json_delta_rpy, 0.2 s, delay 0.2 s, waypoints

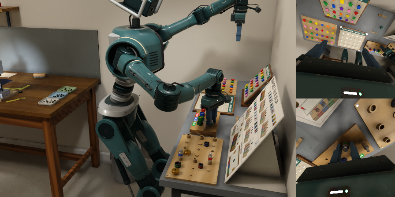R 417 -167 36, 0 0 -100, -49 -87 0, 27. L 501 226 343, 0 0 -100, 0 -100 0, 110. Base. Camera 500 -1527 655, -25 90 -36, 97 26 -1

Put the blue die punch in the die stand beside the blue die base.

{"right": {"position": {"x": 0.0, "y": -0.1, "z": 5.6}, "rotation": {"roll": -0.2, "pitch": 0.0, "yaw": -0.1}}, "left": {"position": {"x": 0.3, "y": 0.0, "z": -0.7}}, "base": {"forward": -0.1, "left": -0.1, "turn_left": 0.0}}
